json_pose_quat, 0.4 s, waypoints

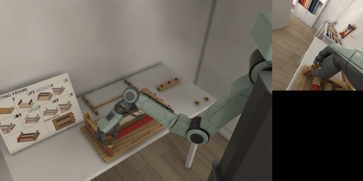R 135 551 950, -1 2 -100, -58 82 2, 18, tips 19 36 149, 31 72 150, 8 74 150, -13 52 67. Base. Camera -599 398 1871, 77 4 -63, 8 -100 4
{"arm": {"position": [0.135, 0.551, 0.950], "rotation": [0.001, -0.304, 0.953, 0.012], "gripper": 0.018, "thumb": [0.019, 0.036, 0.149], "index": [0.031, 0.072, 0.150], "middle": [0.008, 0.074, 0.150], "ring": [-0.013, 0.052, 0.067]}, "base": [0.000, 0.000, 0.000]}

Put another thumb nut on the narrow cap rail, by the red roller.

{"arm": {"position": [0.135, 0.551, 0.948], "rotation": [0.000, -0.304, 0.953, 0.011], "gripper": 0.022, "thumb": [0.019, 0.033, 0.149], "index": [0.031, 0.076, 0.150], "middle": [0.007, 0.078, 0.150], "ring": [-0.013, 0.051, 0.067]}}
